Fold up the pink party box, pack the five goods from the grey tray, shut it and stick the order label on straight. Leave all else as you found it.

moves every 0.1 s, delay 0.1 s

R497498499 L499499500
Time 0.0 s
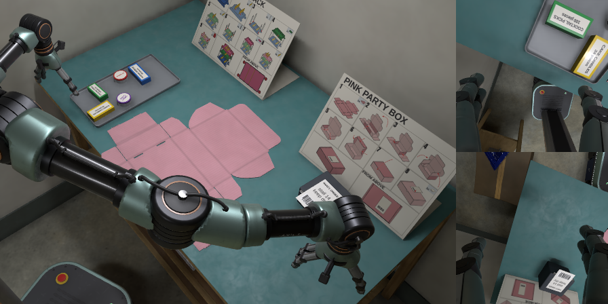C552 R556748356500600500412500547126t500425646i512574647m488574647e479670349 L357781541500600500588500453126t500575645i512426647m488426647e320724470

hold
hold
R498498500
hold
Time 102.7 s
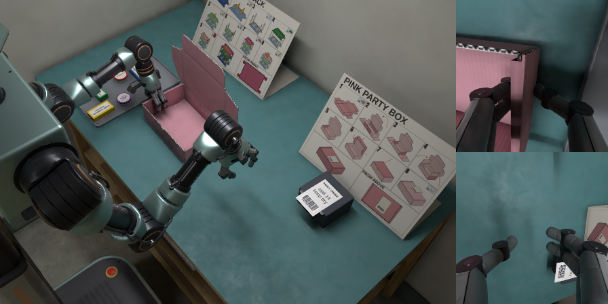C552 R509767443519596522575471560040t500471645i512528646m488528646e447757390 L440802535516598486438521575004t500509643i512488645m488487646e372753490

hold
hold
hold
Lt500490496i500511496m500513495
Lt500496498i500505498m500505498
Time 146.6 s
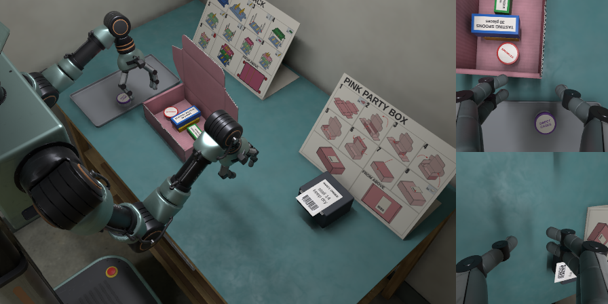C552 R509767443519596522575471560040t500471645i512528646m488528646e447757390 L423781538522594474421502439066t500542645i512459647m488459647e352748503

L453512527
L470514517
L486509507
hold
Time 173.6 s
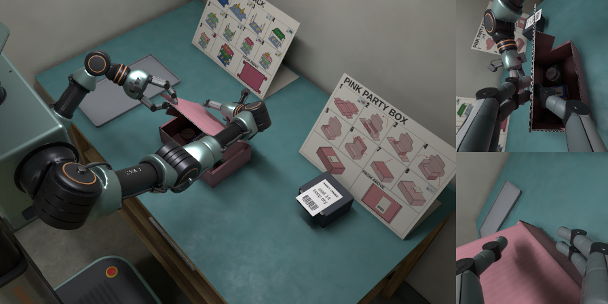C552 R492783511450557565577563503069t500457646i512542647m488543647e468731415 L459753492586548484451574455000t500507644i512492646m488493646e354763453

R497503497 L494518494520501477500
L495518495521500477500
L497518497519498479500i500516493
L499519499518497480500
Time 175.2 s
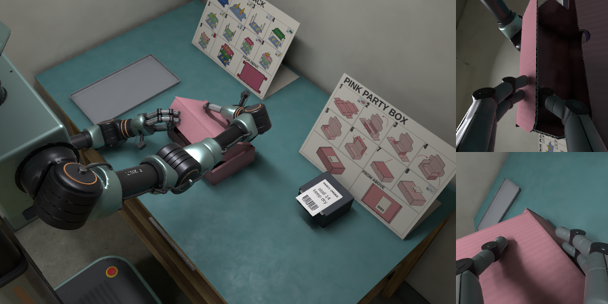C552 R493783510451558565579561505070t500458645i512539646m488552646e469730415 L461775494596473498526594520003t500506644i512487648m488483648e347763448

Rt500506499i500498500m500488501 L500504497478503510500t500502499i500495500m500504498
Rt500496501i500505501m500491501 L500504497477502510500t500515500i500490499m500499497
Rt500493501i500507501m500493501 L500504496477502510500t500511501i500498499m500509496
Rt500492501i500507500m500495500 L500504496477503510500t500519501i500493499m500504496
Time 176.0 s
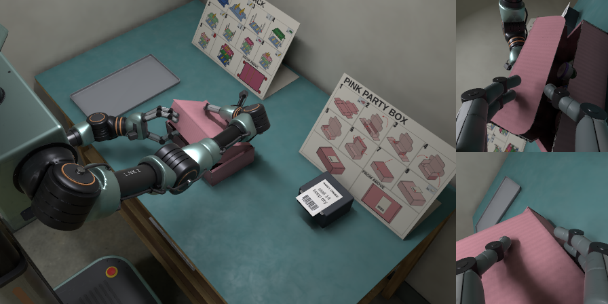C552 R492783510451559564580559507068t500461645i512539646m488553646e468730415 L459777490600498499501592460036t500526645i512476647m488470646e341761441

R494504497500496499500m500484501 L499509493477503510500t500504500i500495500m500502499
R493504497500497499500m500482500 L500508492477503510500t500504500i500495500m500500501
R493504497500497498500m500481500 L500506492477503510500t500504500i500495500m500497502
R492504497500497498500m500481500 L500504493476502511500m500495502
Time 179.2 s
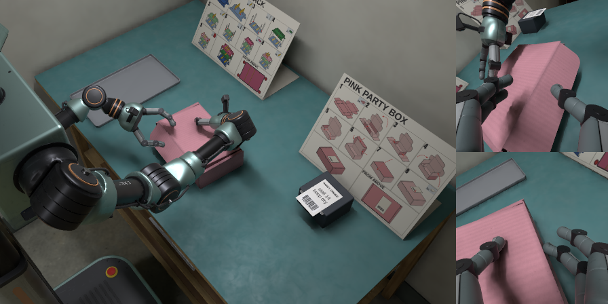C552 R488788507461563568592523531062t500453646i512542646m488523644e457743410 L453779486582553479453541422054t500535646i512466647m488462647e347763449

R499501499m500511502 L502507510509504514500
Rt500507500m500515502 L500512504504500507500
Rm500513501 L499515500502499503500
Rm500509500 L499516500501499502500
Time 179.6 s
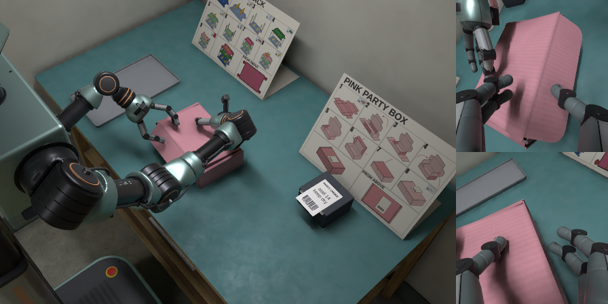C552 R488788507461563568592523531066t500455646i512542646m488533646e456743410 L454782490571568481442540429052t500535646i512466647m488465647e354763450

Rm500505500 L500516500501499501500
Rt500504499 L500516499
Rt500500499 L499511499
R500498500t500495500i500502500m500503500 L499508499
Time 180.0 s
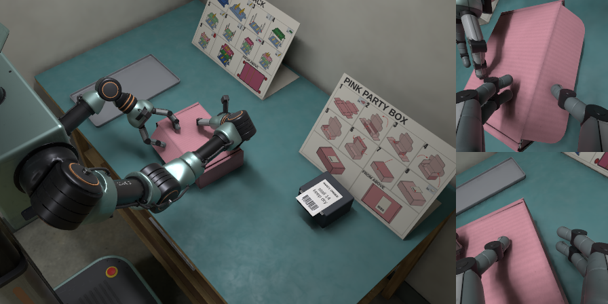C552 R488788507462563568592523531065t500461645i512542646m488542647e456743410 L454788490571568483443542429053t500535645i512466647m488464646e353763448

R502490500t500494500i500503500 L500499500
R505479499t500505500i500495500m500495500 L500488501t500496500i500504500m500504501
R508466495498500498500t500512500i500488500m500488500 L499472505498500502500m500505501
R509459488497500496500t500512500i500488500m500488500 L497458509499500502500m500505500
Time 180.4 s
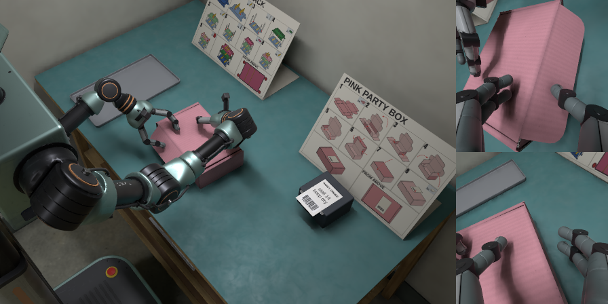C552 R489785507462563568592523531069t500457645i512543646m488543647e456743410 L453787490570569483443541429052t500535646i512466647m488464646e354763448

R513463475496499493500t500502500i500498500m500498500 L492456518499501505500t500499500m500501500
R518476463494498490500t500508498i500494499m500494499 L488461528498501507500t500492499i500507499m500506499
R523483457493497488500t500502500i500499500m500499500 L486463537498502509500t500485496i500512497m500511498
R523486457493496488500t500509498i500493499m500493499 L486466538498502509500t500501500i500499500m500502500
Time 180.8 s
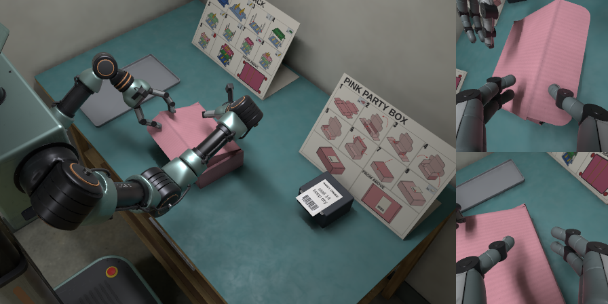C552 R496770495469572562594514531046t500469645i512532646m488533646e457745405 L450769500564574481439534429040t500528645i512473646m488470646e357762471

R523486454493496488500t500499501i500498501m500498501 L488470533498501508500t500506501i500495501
R522486454494496488500t500504500i500496500m500496500 L490479522499500506500
R525488452496496487500t500496501i500500501m500500501 L494488511
R529491451498496486500 L498495503500500501500
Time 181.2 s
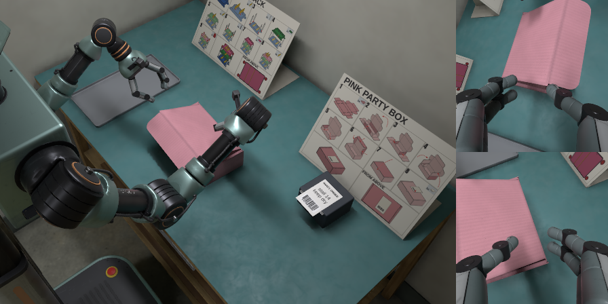C552 R506765477480582554594500535039t500473645i512529646m488529647e462748396 L445758512556580478435526429042t500530645i512471647m488471646e357756489

R534496451503494485500i500501500m500501500
R538502452509493485500
R542506451513492484500
R543507452515491484500
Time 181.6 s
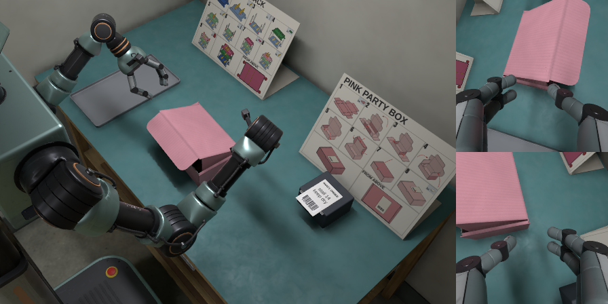C552 R519764459492582557589481541043t500469645i512529647m488529647e468750380 L445758513556580478435526429043t500531645i512470647m488471646e357756490

R544508450516491483500
R543508451516491484500
R544508451516491483500
R544508453515492483500
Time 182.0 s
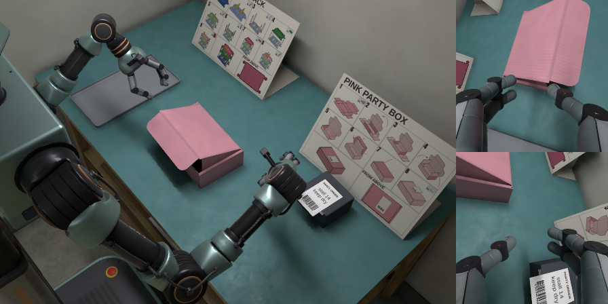C552 R539768437502567574574449544043t500469645i512529646m488530647e476743345 L445758512556580478435526429043t500531645i512470647m488471646e357756489

R537507460513494486500
R526504471509495490500
R513501485505497494500
L498499500
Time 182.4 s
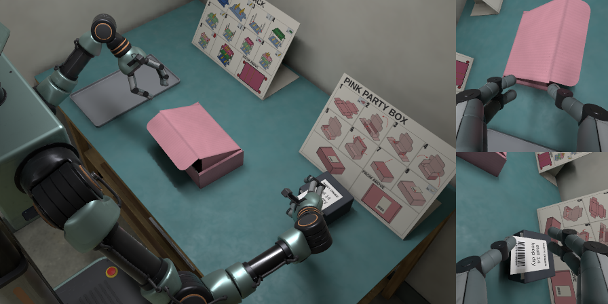C552 R554770422505553584559430540043t500469645i512530646m488530647e479738338 L446758512556580478435526429043t500531645i512470647m488471646e357756489

hold
hold
hold
hold
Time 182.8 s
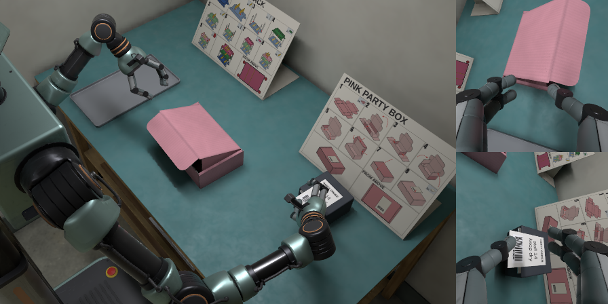C552 R554770422506553585558429540043t500469645i512530646m488530647e479738338 L445758512556580478435526429043t500531645i512470647m488471646e357756489

R497499501
hold
hold
R498499500
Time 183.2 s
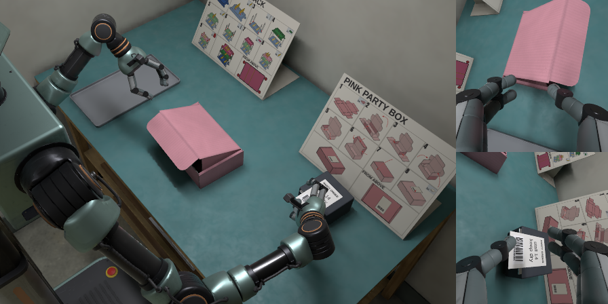C552 R553770423506553585558429540043t500469645i512530646m488530647e479738337 L445758512556580478435526429043t500531645i512470647m488471646e357756489

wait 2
R492496507498504506500t500492500i500508500m500508500 L495501495502502496500t500498500i500502500m500501500
R484493516495508512500t500487500i500513500m500513500 L491503490505504492500t500493499i500506499m500505499
R475489525492513519500i500512500m500512500 L486506485508506487500t500497500i500503500m500502500
R469487531491516524500 L483507482510507484500t500501500i500501500
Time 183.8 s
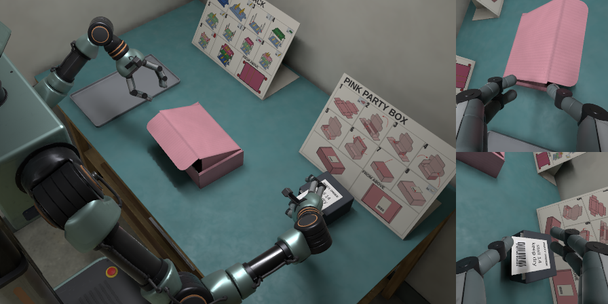C552 R549769427506557582569439538061t500460645i512538647m488538647e477740339 L444759510561577480434534433037t500527645i512473646m488473646e347757487

R467485535489519527500 L481508478511508482500i500498500
R466485536488520529500 L481508477511509481500m500499500
R466486537488521529500 L481508477511509481500
R466487537488521529500 L481508477511509480500
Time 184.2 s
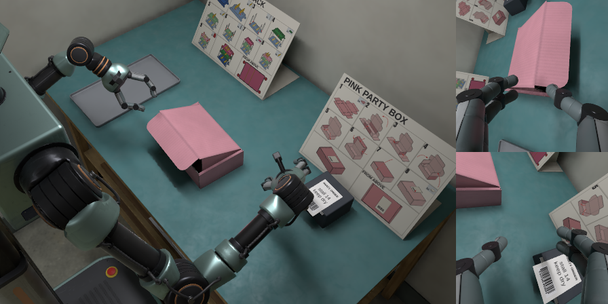C552 R536764441501571571594476523069t500456645i512542647m488543647e475746355 L437762501576563483439560448039t500529645i512472646m488473646e321753481

R468491539489520529500 L482508477511509480500
R471497540491518527500 L484509478511508480500
R476507543494515525500 L488511480512507481500
R483515543497512521500 L493514483512505482500
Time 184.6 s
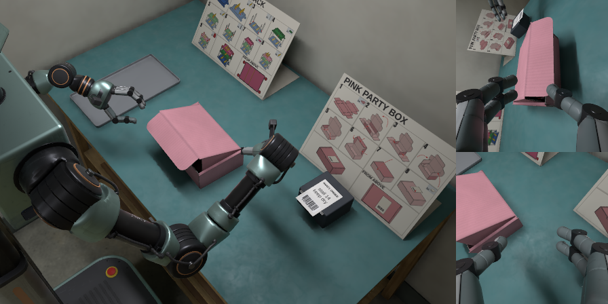C552 R523762457489578561599516496069t500456645i512542647m488543647e472748378 L430766491589542481454582466040t500529645i512472646m488472646e303745473

R487520543498511518500 L498517486512504482500
R488523544499511517500 L503520489512504482500
R485522544500508516500 L508522491513503482500
R479519544501504514500 L511525492513503481500
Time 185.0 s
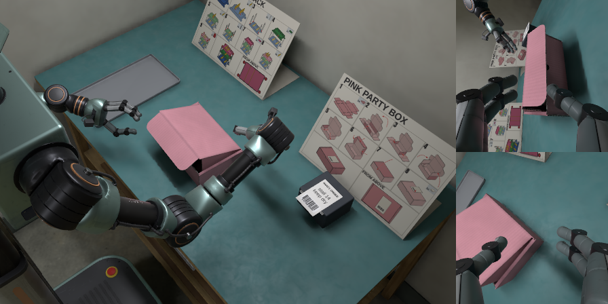C552 R518769473479576562590539482069t500456645i512543647m488543647e470746390 L430772487595525482472594480040t500529645i512472646m488472646e304748460

R474514541502500511500 L511523493512502482500
R467511539503496509500 L509519494511501486500
R463508539504493508500 L510513495508501490500t500494500i500506500m500506500
R462507538505491507500 L514505495504501495500t500489500i500512500m500511500
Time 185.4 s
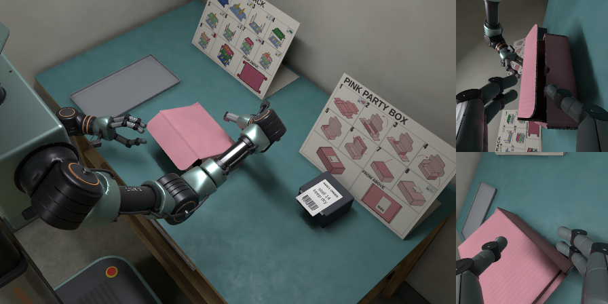C552 R505777494465569563581556484069t500456645i512543647m488543647e466740405 L435782484598502482497600498040t500529645i512472646m488472646e318755448

R464507535505491507500 L519500495t500492500i500508500m500508500
R472505527504494506500 L521498495t500496499i500503499m500503499
R480504517502496504500 L521498495t500499500i500501500m500501500
R488506505 L521498495t500497500i500502500m500502500
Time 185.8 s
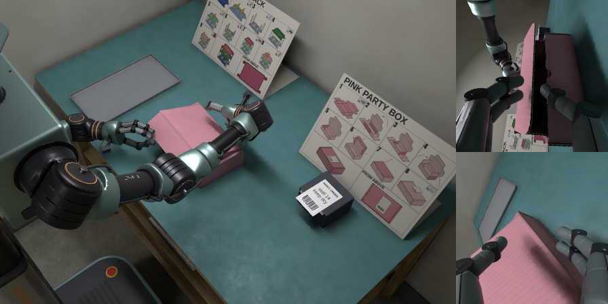C552 R493780506452562563577564495069t500456645i512543647m488543647e466735412 L441782482598499481501600500022t500520645i512481646m488481646e325758446

R492508498 L518498495t500492498i500507499m500506499
R493510494 L510498497t500496500i500504500m500504500
R494508495 Lt500497501i500504501m500504501
Lt500499502i500503501m500498501
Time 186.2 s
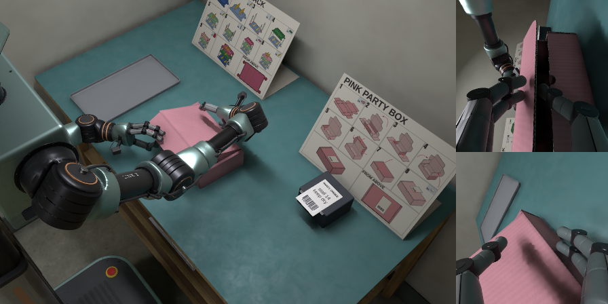C552 R489783507450561562576565497069t500456645i512543647m488543647e464735413 L449782481598500481500600500013t500515644i512485646m488484646e332760443

Lt500497501i500504500
Lt500495500i500506500m500497500
Lt500494500i500505500
Lt500495500i500505500
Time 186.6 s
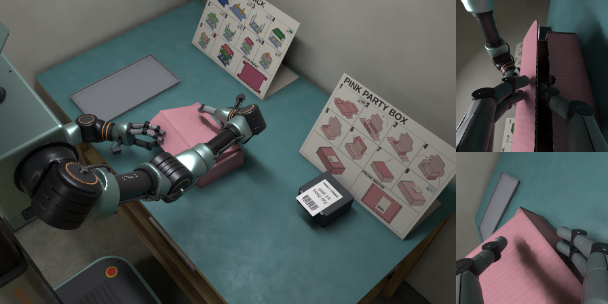C552 R488784507451561562576565497069t500456645i512543647m488543647e464736413 L449782481598500481500600500009t500512646i512489647m488482647e332760443

Lt500495500i500505500
R499499498 Lt500494497i500505498m500507498
Lt500488493i500510495m500512496
Lt500483489i500515492m500515494
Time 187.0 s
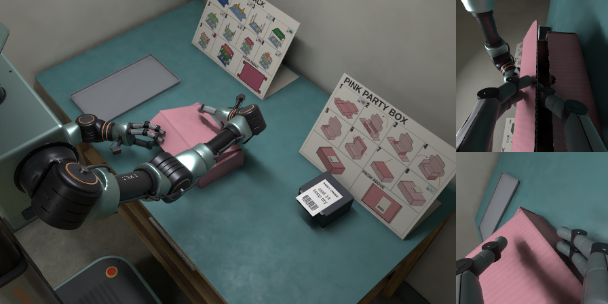C552 R488784507451561562576565497069t500456645i512543647m488543647e464736413 L449782481598500481500600500002t500507645i512492647m488484646e332760443

R500499498 Lm500513495
Lt500483491i500515493
hold
L499499500
